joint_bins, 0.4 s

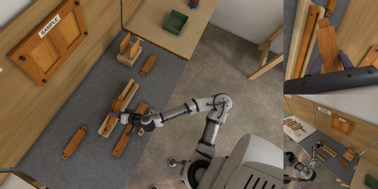R joints 79 109 -90 139 46 -46 -49, 737 -11 200, 82 17 -54, 32 65 69, 50. Torso joints 653. Base. Camera 527 160 1143, 16 -35 -92, -79 -61 9

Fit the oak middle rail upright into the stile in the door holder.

152 126 125 127 107 153 73 92 127 128 128 128
